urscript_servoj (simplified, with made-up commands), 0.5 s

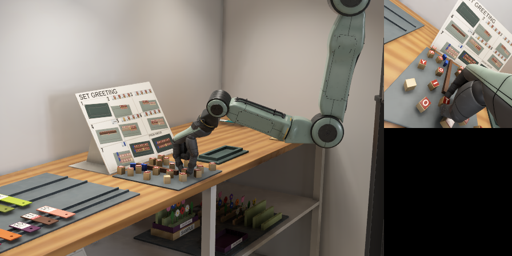R joints 8 1 108 -22 -78 35, 554 -125 886, 0 0 -100, 71 -70 0, 6, tips 19 38 149, 21 75 150, 8 52 90, -14 48 80. Torso joints 734. Base. Camera 586 1801 1419, -3 -98 -20, -100 2 1
servoj([0.1397, 0.0089, 1.8873, -0.3762, -1.3655, 0.6117])
rq_move(241)
set_thumb([0.019, 0.038, 0.149])
set_index([0.021, 0.075, 0.150])
set_middle([0.008, 0.052, 0.090])
set_ring([-0.014, 0.048, 0.080])
set_torso([0.734])
set_base([0.000, 0.000, 0.0000])

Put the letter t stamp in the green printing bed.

servoj([0.1395, 0.0103, 1.8870, -0.3763, -1.3664, 0.6117])
rq_move(255)
set_thumb([0.021, 0.045, 0.147])
set_index([0.022, 0.069, 0.148])
set_middle([0.008, 0.052, 0.083])
set_ring([-0.014, 0.048, 0.074])
set_base([0.000, 0.000, -0.0005])
